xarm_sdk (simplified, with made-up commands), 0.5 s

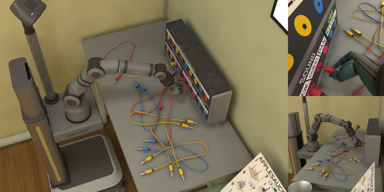R 609 -164 63, 64 45 -62, -8 -76 -64, 2, tips 13 29 104, 13 50 105, 5 38 53. Base. Camera 3 -1335 1580, 20 61 -77, 94 -34 -2
arm.set_servo_cartesian([608.9, -163.6, 63.0, -134.0, -26.8, -31.2])
arm.set_gripper_position(24)
arm.move_thumb(13.0, 29.1, 104.1)
arm.move_index(13.4, 50.0, 105.4)
arm.move_middle(5.5, 37.9, 52.5)
base.move(0.0, 0.0, 0.0)

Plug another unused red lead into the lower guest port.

arm.set_servo_cartesian([616.4, -163.5, 63.0, -134.0, -26.9, -31.2])
arm.set_gripper_position(0)
arm.move_thumb(15.0, 51.1, 94.1)
arm.move_index(17.4, 27.0, 94.4)
arm.move_middle(5.4, 37.3, 53.1)
base.move(0.2, 0.0, 0.0)
